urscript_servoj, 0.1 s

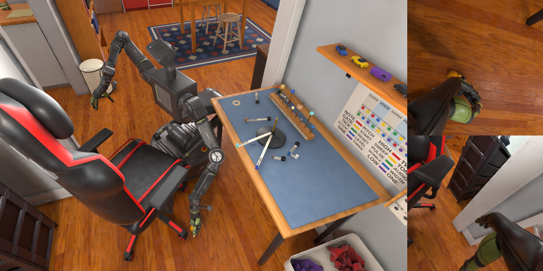R joints -1 120 8 136 83 -50 61, 380 -290 667, 0 0 -100, 100 0 0, 96, tips 15 -12 123, 21 106 124, 4 106 125, -13 107 122, -28 104 102. L joints 4 51 -33 59 32 -34 -139, 379 604 201, 75 47 -46, 48 8 87, 2, tips 15 -41 123, 23 -58 125, 5 -57 124, -10 -43 56, -22 -42 51. Torso joints 18. Base. Camera 648 992 1604, -45 -50 -74, -74 67 -1
servoj([-0.0130, 2.0957, 0.1423, 2.3779, 1.4481, -0.8764, 1.0688]) # right
rq_move(0) # right
set_thumb([0.015, -0.012, 0.123]) # right
set_index([0.021, 0.106, 0.124]) # right
set_middle([0.004, 0.106, 0.125]) # right
set_ring([-0.013, 0.107, 0.122]) # right
set_little([-0.028, 0.104, 0.102]) # right
servoj([0.0741, 0.8919, -0.5691, 1.0370, 0.5514, -0.5901, -2.4332]) # left
rq_move(249) # left
set_thumb([0.015, -0.041, 0.123]) # left
set_index([0.023, -0.058, 0.125]) # left
set_middle([0.005, -0.057, 0.124]) # left
set_ring([-0.010, -0.043, 0.056]) # left
set_little([-0.022, -0.042, 0.051]) # left
set_torso([0.018])
set_base([0.000, 0.000, 0.0000])

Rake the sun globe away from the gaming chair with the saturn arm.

servoj([0.0732, 0.8925, -0.5709, 1.0379, 0.5521, -0.5871, -2.4361]) # left
rq_move(255) # left
set_thumb([0.017, -0.062, 0.114]) # left
set_index([0.021, -0.046, 0.120]) # left
set_middle([0.005, -0.047, 0.119]) # left
set_little([-0.021, -0.042, 0.051]) # left
set_base([0.000, 0.000, -0.0001])
